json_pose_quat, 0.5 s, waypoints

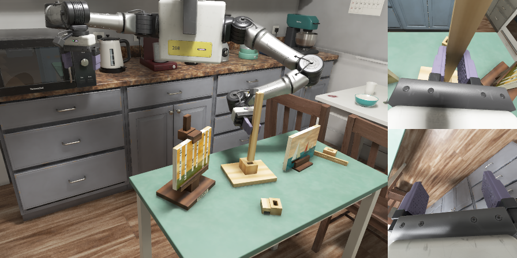R 510 -330 395, 0 0 -100, 0 -100 0, 94. L 509 294 201, 90 37 -25, 38 -92 1, 23. Base. Camera 1500 172 654, -90 -9 -43, -11 99 4
{"right": {"position": [0.510, -0.330, 0.395], "rotation": [0.001, 1.000, 0.000, 0.000], "gripper": 0.094}, "left": {"position": [0.509, 0.294, 0.201], "rotation": [0.116, -0.774, -0.156, -0.603], "gripper": 0.023}, "base": [0.000, 0.000, 0.000]}

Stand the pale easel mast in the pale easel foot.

{"left": {"position": [0.510, 0.295, 0.193], "rotation": [0.118, -0.776, -0.154, -0.601], "gripper": 0.013}}
